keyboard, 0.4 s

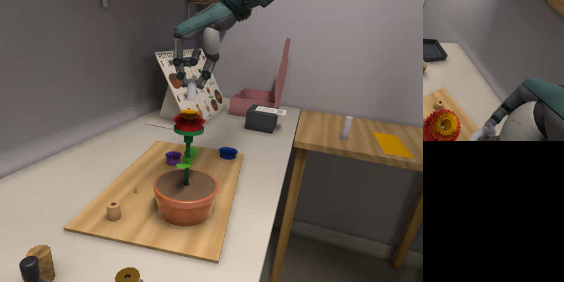R -30 89 518, -4 100 1, -100 -4 5, 5, tips 15 31 124, 16 59 126, 6 44 69. Camera 1130, 3 37 93, 100 -7 0

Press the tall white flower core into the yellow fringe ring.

> d2 f3 s37 q5 x5
